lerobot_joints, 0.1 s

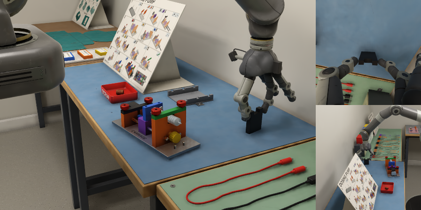R joints -14 62 -26 80 18 53 -44, 700 -24 69, 0 0 -100, 99 14 0, 56, tips 0 -41 176, 30 125 157, 0 38 178, -30 124 157. Torso joints 859. Camera -17 -755 494, 45 81 -38, 87 -49 -2
{"j1.pos": -14.3, "j2.pos": 61.5, "j3.pos": -25.6, "j4.pos": 80.4, "j5.pos": 18.3, "j6.pos": 52.7, "j7.pos": -44.4, "grip.pos": 37, "thumb_x.pos": 0.0, "thumb_y.pos": -41.3, "thumb_z.pos": 176.1, "index_x.pos": 30.3, "index_y.pos": 124.9, "index_z.pos": 156.7, "middle_x.pos": 0.0, "middle_y.pos": 38.0, "middle_z.pos": 178.0, "ring_x.pos": -30.3, "ring_y.pos": 124.2, "ring_z.pos": 157.2, "t1.pos": 858.9}

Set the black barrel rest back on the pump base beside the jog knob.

{"j1.pos": -14.4, "j2.pos": 61.6, "j3.pos": -25.6, "j4.pos": 80.4, "j5.pos": 18.4, "j6.pos": 52.6, "j7.pos": -44.4, "grip.pos": 32, "thumb_x.pos": 0.0, "thumb_y.pos": -37.3, "thumb_z.pos": 175.6, "index_x.pos": 30.3, "index_y.pos": 123.9, "index_z.pos": 157.6, "middle_x.pos": 0.0, "middle_y.pos": 34.0, "middle_z.pos": 177.5, "ring_x.pos": -30.3, "ring_y.pos": 123.4, "ring_z.pos": 158.1, "t1.pos": 859.0}
